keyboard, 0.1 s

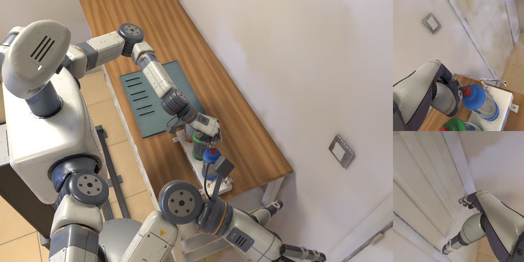R 184 602 218, 81 48 33, 43 -12 -90, 96, tips 15 -12 123, 21 106 124, 4 106 125, -13 107 122, -28 104 102. L 63 1045 696, 20 97 -13, -94 23 27, 0, tips 21 -44 80, 18 -48 125, 6 -44 75, -10 -40 66, -22 -39 60. Base. Camera 1269, 1 81 59, 100 -1 0

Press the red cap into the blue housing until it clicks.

L> f10
